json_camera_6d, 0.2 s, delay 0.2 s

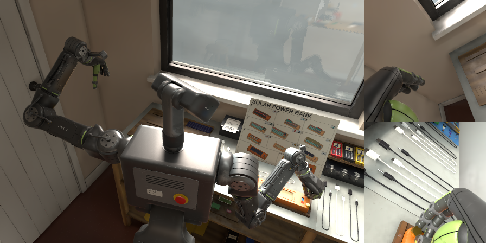R 553 321 1164, 0 80 61, 86 31 -41, 1, tips 15 38 124, 23 60 126, 5 48 121, -11 43 56, -22 42 51. L -370 -189 1214, -2 79 62, -24 60 -77, 96, tips 15 12 123, 21 -106 124, 4 -106 125, -13 -107 122, -28 -104 102. Base. Camera 1006, 3 -79 -62
{"right": {"position": [0.553, 0.321, 1.164], "rotation": [0.508, -0.524, 0.684, 0.861, 0.305, -0.406], "gripper": 0.001, "thumb": [0.015, 0.038, 0.124], "index": [0.023, 0.060, 0.126], "middle": [0.005, 0.048, 0.121], "ring": [-0.011, 0.043, 0.056], "little": [-0.022, 0.042, 0.051]}, "left": {"position": [-0.370, -0.189, 1.214], "rotation": [0.971, 0.166, -0.173, -0.239, 0.596, -0.767], "gripper": 0.096, "thumb": [0.015, 0.012, 0.123], "index": [0.021, -0.106, 0.124], "middle": [0.004, -0.106, 0.125], "ring": [-0.013, -0.107, 0.122], "little": [-0.028, -0.104, 0.102]}, "base": [0.000, 0.000, 0.000]}

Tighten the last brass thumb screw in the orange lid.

{"right": {"position": [0.554, 0.318, 1.168], "rotation": [0.611, -0.487, 0.625, 0.792, 0.372, -0.484], "gripper": 0.000, "thumb": [0.026, 0.060, 0.114], "index": [0.021, 0.039, 0.117], "middle": [0.006, 0.046, 0.120], "ring": [-0.010, 0.043, 0.056], "little": [-0.021, 0.042, 0.051]}, "left": {"position": [-0.370, -0.189, 1.215], "rotation": [0.971, 0.166, -0.173, -0.239, 0.594, -0.769], "gripper": 0.096, "thumb": [0.015, 0.012, 0.123], "index": [0.021, -0.106, 0.124], "middle": [0.004, -0.106, 0.125], "ring": [-0.013, -0.107, 0.122], "little": [-0.028, -0.104, 0.102]}, "base": [0.000, 0.000, 0.001]}
